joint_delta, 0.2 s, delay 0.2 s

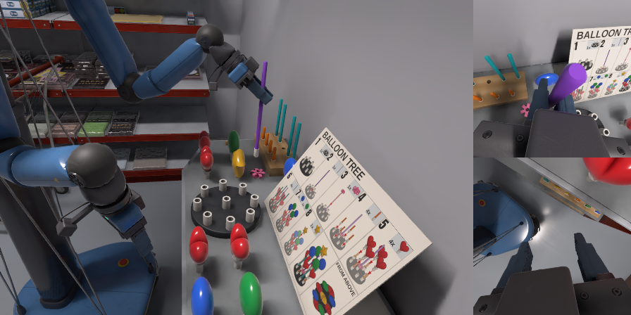R joints 27 -10 122 13 -108 -73, 363 -304 122, 14 17 -98, 77 -64 0, 63. L joints -17 20 111 -5 -81 5, 653 66 326, 75 -13 -64, -17 -99 0, 14. Torso joints 777. Base. Camera 563 -744 622, 2 85 -53, 100 2 6

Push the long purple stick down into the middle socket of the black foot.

R501500500501500500500 L369480516402486600486 B500500500
